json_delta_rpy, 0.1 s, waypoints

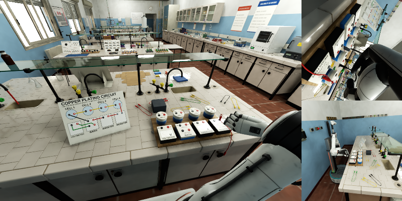R 438 -478 1075, 89 -29 -34, 30 95 -4, 7, tips 24 47 155, 25 87 157, 9 62 105, -14 57 94, -30 55 84. Base. Camera 26 139 1599, 80 -15 -58, -18 -98 0

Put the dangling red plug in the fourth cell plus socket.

{"arm": {"position": {"x": -49.5, "y": -11.1, "z": -33.5}, "rotation": {"roll": 2.2, "pitch": 2.4, "yaw": 8.6}, "thumb": {"thumb_x": 0.0, "thumb_y": 0.4, "thumb_z": 0.2}, "index": {"index_x": 0.3, "index_y": -0.6, "index_z": -0.4}, "middle": {"middle_x": 0.0, "middle_y": 0.1, "middle_z": 0.2}, "ring": {"ring_x": -0.1, "ring_y": -0.5, "ring_z": 0.1}, "little": {"little_x": 0.3, "little_y": 0.0, "little_z": 0.0}}, "base": {"forward": 0.1, "left": -0.2, "turn_left": 0.0}}
